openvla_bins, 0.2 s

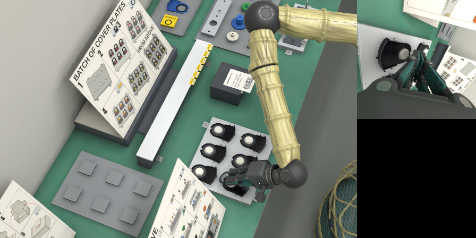R 175 186 1837, -70 11 71, -60 -62 -50, 0. Base. Camera 1716, -4 -54 -84

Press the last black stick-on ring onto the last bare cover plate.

135 131 127 128 129 127 0 128 128 128
